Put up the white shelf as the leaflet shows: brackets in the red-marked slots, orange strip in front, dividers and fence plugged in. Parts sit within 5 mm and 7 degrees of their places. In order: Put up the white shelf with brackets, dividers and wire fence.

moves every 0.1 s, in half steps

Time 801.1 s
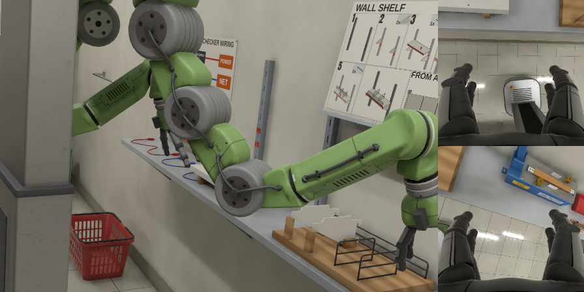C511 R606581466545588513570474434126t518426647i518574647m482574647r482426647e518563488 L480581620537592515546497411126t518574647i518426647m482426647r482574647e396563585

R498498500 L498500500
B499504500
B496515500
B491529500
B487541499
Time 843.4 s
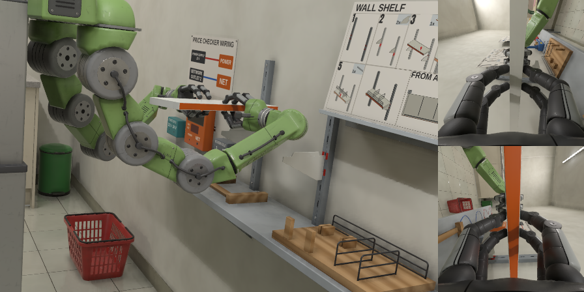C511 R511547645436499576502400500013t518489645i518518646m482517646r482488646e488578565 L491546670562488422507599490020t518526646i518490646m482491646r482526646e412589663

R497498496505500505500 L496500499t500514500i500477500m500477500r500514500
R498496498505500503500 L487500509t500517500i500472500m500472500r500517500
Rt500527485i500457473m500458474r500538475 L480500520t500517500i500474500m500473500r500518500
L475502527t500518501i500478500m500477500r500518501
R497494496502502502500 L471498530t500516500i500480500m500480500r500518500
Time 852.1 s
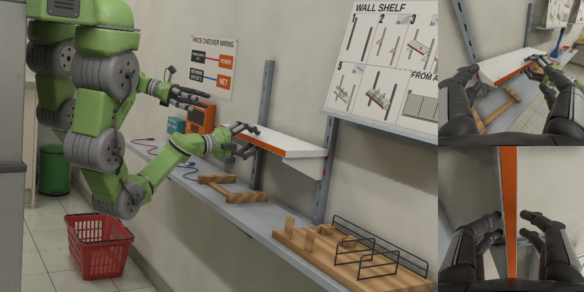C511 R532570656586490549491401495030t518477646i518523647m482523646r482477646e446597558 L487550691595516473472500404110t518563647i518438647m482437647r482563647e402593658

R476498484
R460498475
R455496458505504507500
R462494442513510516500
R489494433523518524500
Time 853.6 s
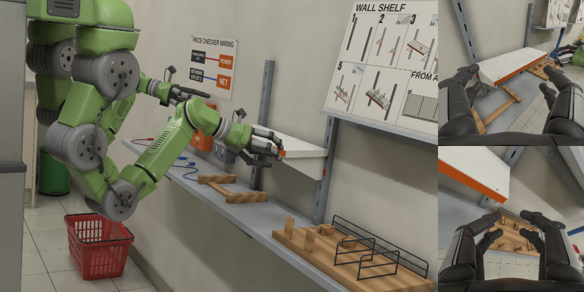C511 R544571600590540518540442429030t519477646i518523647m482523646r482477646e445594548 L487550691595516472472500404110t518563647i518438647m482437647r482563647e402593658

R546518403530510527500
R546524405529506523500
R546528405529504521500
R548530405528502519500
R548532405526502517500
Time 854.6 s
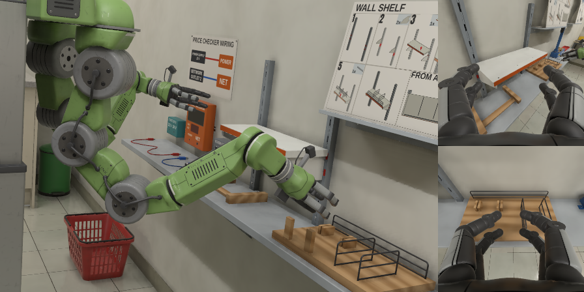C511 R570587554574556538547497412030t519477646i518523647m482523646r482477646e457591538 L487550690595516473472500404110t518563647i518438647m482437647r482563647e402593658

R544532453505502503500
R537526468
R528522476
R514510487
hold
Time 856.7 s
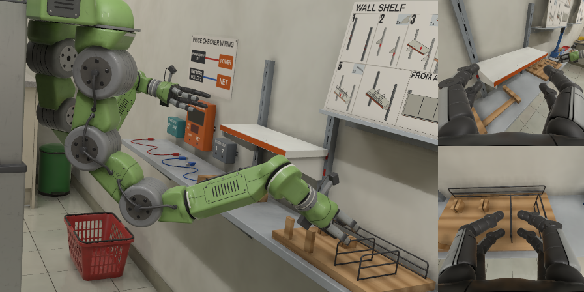C511 R585601548573556539547500412021t519481646i518518647m482518646r482481646e466591535 L487550690595516473472500404110t518563647i518438647m482437647r482563647e402593658

R527536515t500504500i500495500m500495500r500504500
R525536515t500504500i500495500m500495500r500504500
R523532514t500504500i500495500m500495500r500504500
R518524511t500504500i500495500m500495500r500504500
R509512504t500504500i500495500m500495500r500504500
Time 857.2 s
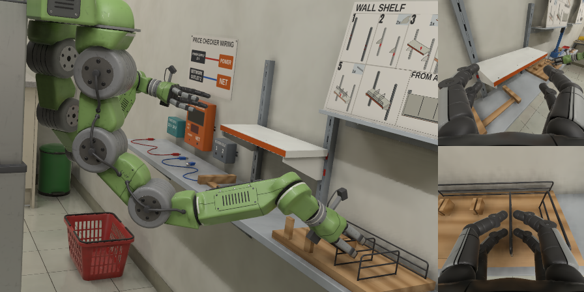C511 R591610552573555539547500412007t519488646i518511647m482511647r482487646e470591536 L487550690595516473472500404110t518563647i518438647m482437647r482563647e402593658

Rt500504501i500494500m500495500r500505500
Rt500504501i500494500m500495500r500505500
Rt500502500m500495500r500505500
R498500500t500502499i500496498m500497499r500502499
Rt500506497i500492496m500492496r500507497
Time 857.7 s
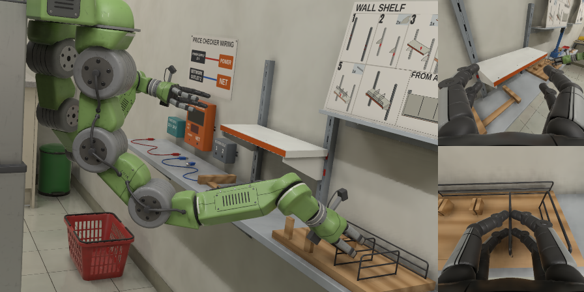C511 R591610552574555539547500412001t519490647i518507647m482507647r482490647e470591536 L487550690595516473472500404110t518563647i518438647m482437647r482563647e402593658

Rt500507497i500491495m500491495r500508496
hold
hold
R498474498
R496446501
R491426506e511488502
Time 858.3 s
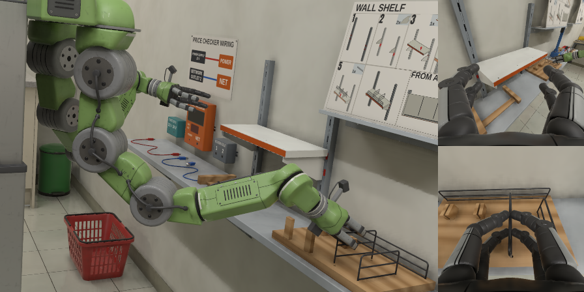C511 R591603552574555539547500412000t519491647i518506647m482507646r482491646e471590536 L487550690595516473472500404110t518563647i518438647m482437647r482563647e402593658

R480418514e509488502
R465414527e498490509
R449414541
R440418549
R438418549
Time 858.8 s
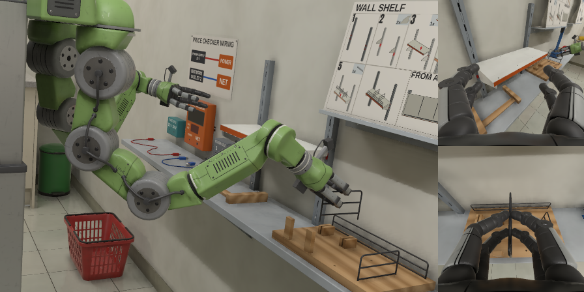C511 R579581562574555538546500411000t519491647i518506647m482507646r482491646e468587539 L487550690595516473472500404110t518563647i518438647m482437647r482563647e402593658

R438418549
R440418549
R441418551
R441422554
R443426560
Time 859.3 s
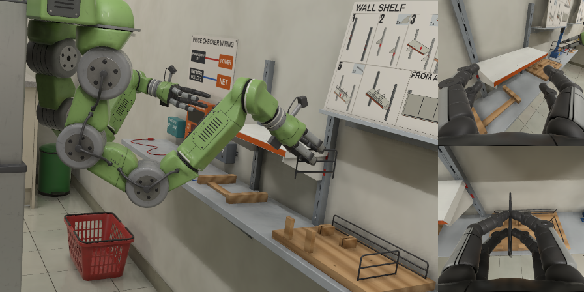C511 R565561574574555538546500411000t519491647i518506647m482507646r482491646e465582544 L487550690595516473472500404110t518563647i518438647m482437647r482563647e402593658

R444430568
R449440580e507476535
R454450587502498500500e510480541
R461460593e511482547
R467472600
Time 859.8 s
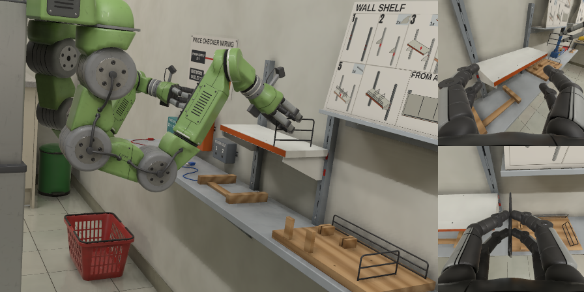C511 R552546597574555539547500412000t519491647i518506647m482507646r482491646e466576554 L487550690595516473472500404110t518563647i518438647m482437647r482563647e402593658

R472484604
R476490605
R479494608
R481496608
R481496608
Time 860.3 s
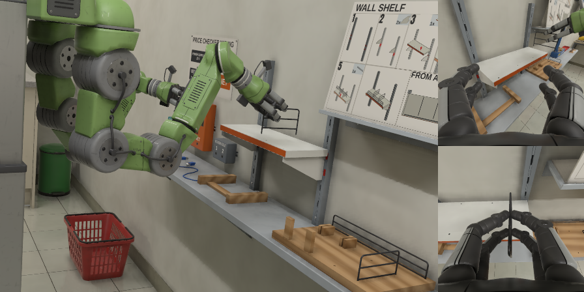C511 R545544629574555539547500412000t519491647i518506647m482507646r482491646e467571569 L487550690595516473472500404110t518563647i518438647m482437647r482563647e402593658

R482498605
R482496605
R482496605t500507497i500492497m500493497
R482496604
R483498597
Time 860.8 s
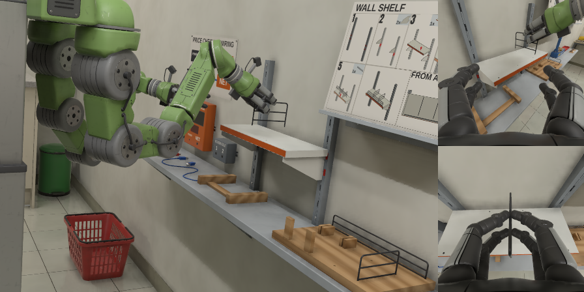C511 R540543659574555539547500412000t519491647i518507647m482507646r482491646e466563586 L487550691595516473472500404110t518563647i518438647m482437647r482563647e402593658

R485498587
R488498574
R491506555504500499500e498492533 Le500500500
R493518538
R498530519
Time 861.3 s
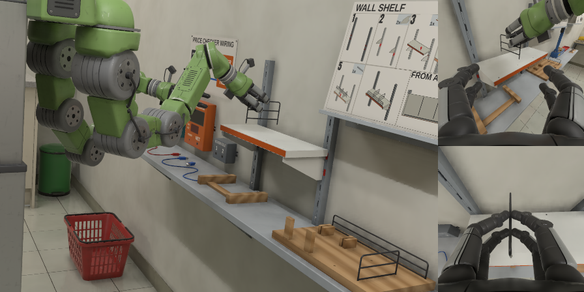C511 R537546676574555539546501411000t519491647i518507647m482507646r482491646e465558596 L487550691595516473472500404110t518563647i518438647m482437647r482563647e402593658

R500534502
R499522496
R501506496
hold
hold
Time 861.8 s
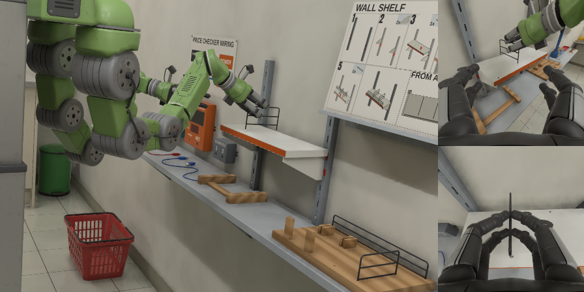C511 R537550677574555540547501412000t519491647i518507647m482507646r482491646e464561595 L487550691595516473472500404110t518563647i518438647m482437647r482563647e402593658

hold
hold
R499498494
hold
R501498494
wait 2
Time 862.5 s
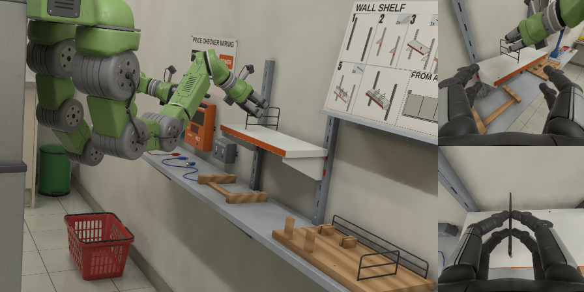C511 R538550676574555540547501412000t519491647i518507647m482507646r482491646e464561595 L487550691595516473472500404110t518563647i518438647m482437647r482563647e402593658

hold
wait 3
R500498498500498498500
R500500498
R499502496502498498500
R499502496501498496500
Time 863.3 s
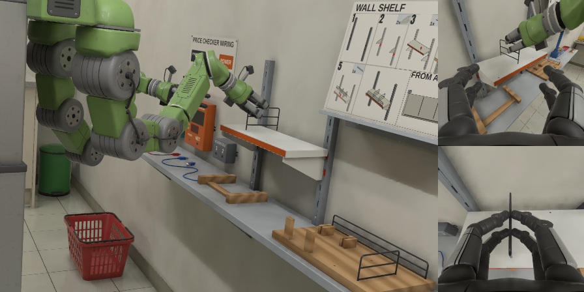C511 R538551676574553541548500412000t519491647i518507647m482507646r482491646e464562594 L487550691595516473472500404110t518563647i518438647m482437647r482563647e402593658

R499504496
R500506498
R500508498500498500500
R500508498
R499504496
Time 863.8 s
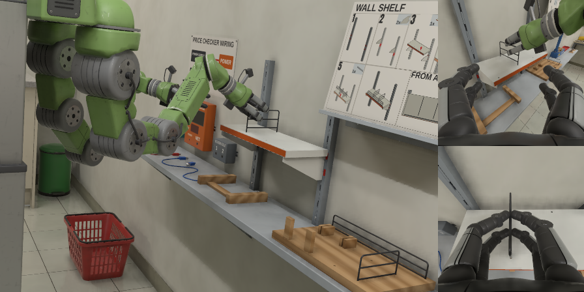C511 R538553676574553541549500413000t519491647i518507647m482507646r482491646e464564593 L487550691595516473472500404110t518563647i518438647m482437647r482563647e402593658

hold
hold
hold
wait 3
R500506498
R500512498
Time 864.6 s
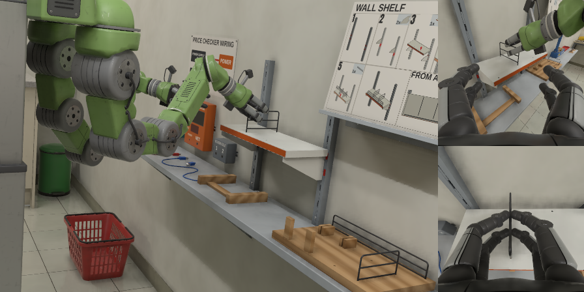C511 R538554676574553541549500413000t519491647i518507647m482507646r482491646e463564593 L487550691595516473472500404110t518563647i518438647m482437647r482563647e402593658

R499514496
R499512496
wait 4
Rt500505498i500493497m500495498r500506497
R497498496t500502499i500498499m500498499r500502499
Rt500499500i500501500m500501500r500499500
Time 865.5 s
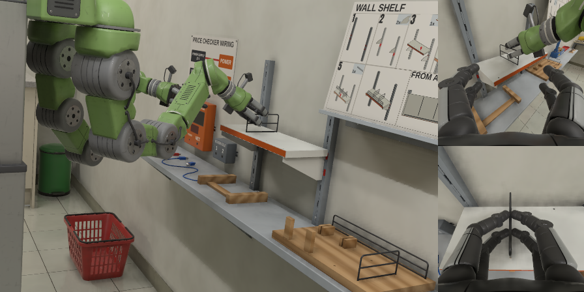C511 R538556676574553541549500413000t519491647i518507647m482507646r482491646e463566592 L487550691595516473472500404110t518563647i518438647m482437647r482563647e402593658

R497494496t500499500i500501500m500501500r500499500
R492478491t500498500i500502500m500502500r500498500
R484458489t500498500i500502500m500502500r500498500
R474436483t500494500i500507500m500506500r500494500
R470422473t500490500i500512499m500512500r500489500
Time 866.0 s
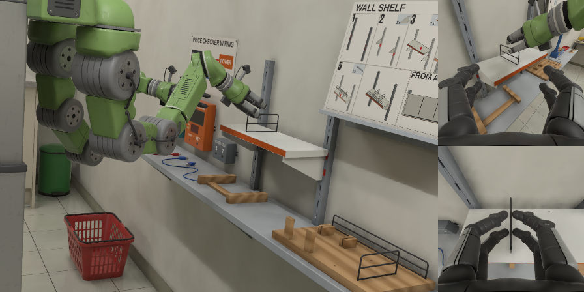C511 R534548674574553542549500413008t519487647i518511647m482511647r482487646e462563593 L487550691595516473472500404110t518563647i518438647m482437647r482563647e402593658

R489442445t500490500i500512499m500512500r500489500
R514472416i500508500r500493500
R529496400
R536506395m500502500
R538510395498502502500
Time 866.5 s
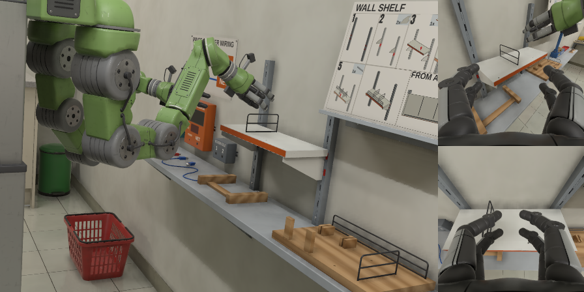C511 R538541653574552542549500413029t519477647i518522647m482522647r482477646e464565583 L487550690595516472472500404110t518563647i518438647m482437647r482563647e402593658

R537510397
R535510397
R535510397e514524448 Le500500498
R537510397e515522450
R537510397e510516447
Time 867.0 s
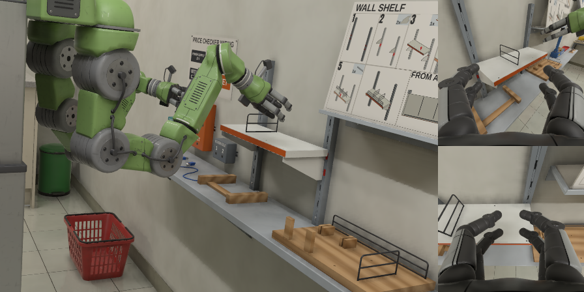C511 R548543626574553541549500413029t519477647i518523647m482523647r482477646e468572568 L487550690595516473472500404110t518563647i518438647m482437647r482563647e402593658

R535508397e510510447
R535508397e509508453
R535510397498502502500e509508455
R535508399e510504457
R535508399e510504457
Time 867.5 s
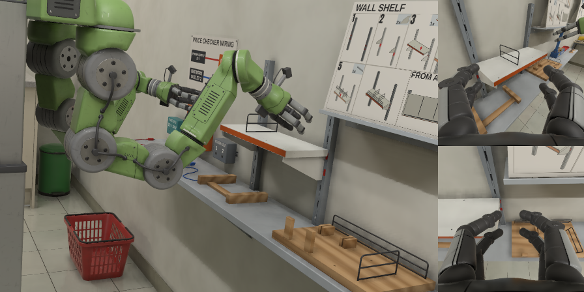C511 R558546598573554541549500413029t519477647i518523647m482523647r482477646e470574554 L487550690595516472472500404110t518563647i518438647m482437647r482563647e402593658

R535510397e510506457
R533516400e508506460
R533522402e506506460
R536528403500502500500e507508462
R537536407e509512464 Le502498502
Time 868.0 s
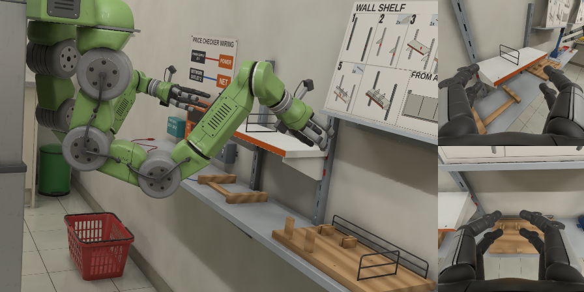C511 R567551574573554541549500413029t519477647i518523647m482523647r482477646e472576542 L487550690595516472472500404110t518563647i518438647m482437647r482563647e402593658

R535546411498502500500
R534552416
R533560420
R530568427
R530574433500502500500
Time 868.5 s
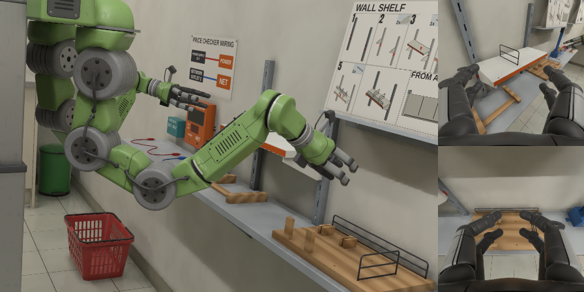C511 R578567549573555540548500412029t519477647i518523647m482523647r482477646e472581534 L487550690595516473472500404110t518563647i518438647m482437647r482563647e402593658

R530578437
R529576441498502500500
R526570444
R523562451
R518554460
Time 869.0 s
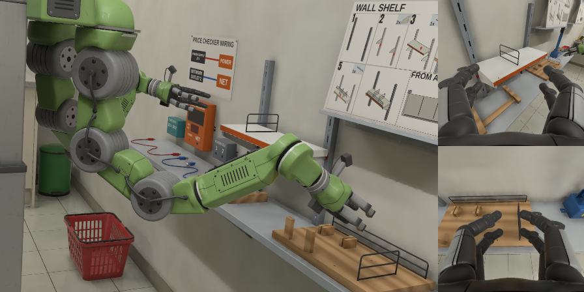C511 R585586534573556539547500412029t519477647i518523647m482523647r482477646e473585529 L487550690595516473472500404110t518563647i518438647m482437647r482563647e402593658

R514542469
R509530476
R504516487
R499504496
hold
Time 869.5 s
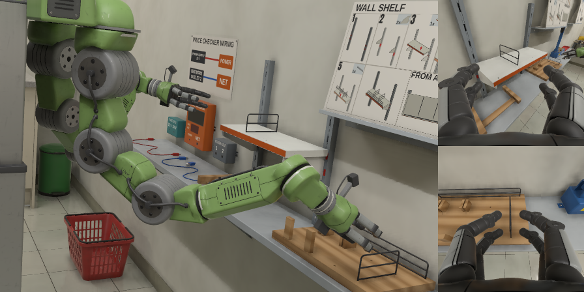C511 R589595527573556539547500412029t519477647i518523647m482523647r482477646e474585527 L487550690595516473472500404110t518563647i518438647m482437647r482563647e402593658

hold
R498498500500500502500
hold
hold
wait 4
R496498503
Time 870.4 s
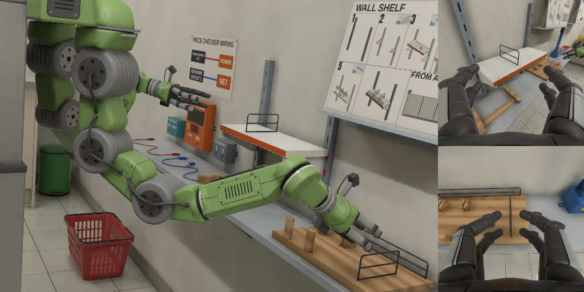C511 R589595528573556539547500412029t519477647i518523647m482523647r482477646e474585527 L487550690595516473472500404110t518563647i518438647m482437647r482563647e402593658

hold
hold
hold
R510512508500500498500t500506500i500494500m500495500r500504500
R522528516
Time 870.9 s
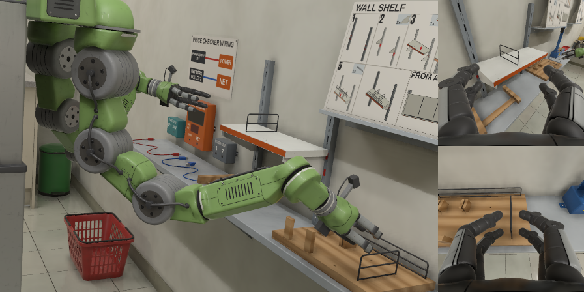C511 R590597529573556539547500412024t519480647i518520647m482521647r482479646e475586528 L487550690595516473472500404110t518563647i518438647m482437647r482563647e402593658

R526536517t500506500i500494500m500495500r500504500
R527538515t500506500i500494500m500495500r500504500
R530536517t500506500i500494500m500495500r500504500
R527534515t500506500i500494500m500495500r500504500
R521530512t500506500i500494500m500495500r500504500
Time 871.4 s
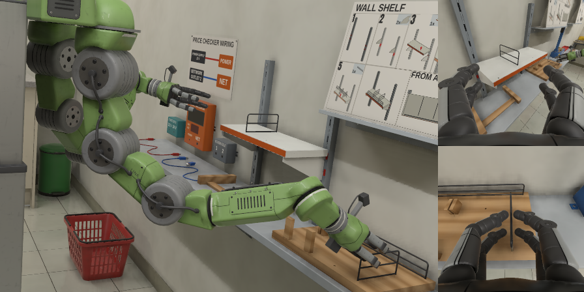C511 R599607534573556539547500412005t519490647i518511647m482513647r482485646e479586529 L487550690595516473472500404110t518563647i518438647m482437647r482563647e402593658

R516524511t500506500i500494500m500495500r500504500
R509512506t500505500i500494500m500495500r500504501
Rt500501499i500499499m500495499r500504500
Rm500499500r500505500
R498502500t500501499r500506500
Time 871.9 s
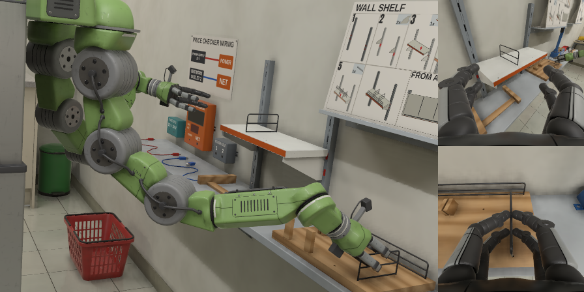C511 R600610535573556539547499412001t519492647i518509647m482510647r482491647e480586529 L487550690595516473472500404110t518563647i518438647m482437647r482563647e402593658

Rr500505500
Rt500502499i500496499m500496499r500502499
Rt500506497i500491496m500491496r500506496
Ri500490496m500489495r500507496
Rm500490496
Rm500491496
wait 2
